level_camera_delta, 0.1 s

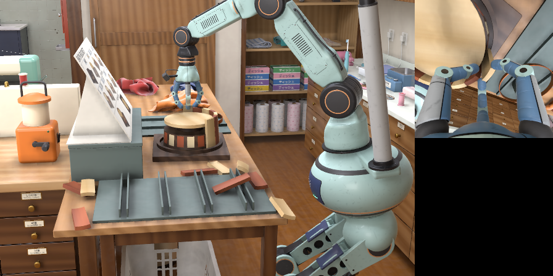R -71 495 1971, 1 100 -4, -6 4 100, 30, tips 0 -19 143, 24 10 145, -23 8 145. Base. Camera 633, 0 30 95, 100 0 0

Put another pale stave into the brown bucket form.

R500503501500500500485t500501500i488498496m511498496 B500500500
